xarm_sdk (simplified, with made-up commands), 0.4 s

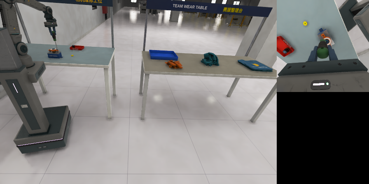R 403 -217 1111, 0 0 -100, -76 65 0, 31. Base. Camera -1375 -693 1476, 80 -24 -55, -25 -97 6
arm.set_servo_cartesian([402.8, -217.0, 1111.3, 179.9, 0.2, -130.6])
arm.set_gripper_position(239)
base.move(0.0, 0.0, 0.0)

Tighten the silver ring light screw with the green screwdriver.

arm.set_servo_cartesian([402.1, -219.3, 1107.2, 179.6, 0.2, -182.8])
arm.set_gripper_position(166)
base.move(-0.1, 0.0, 0.0)
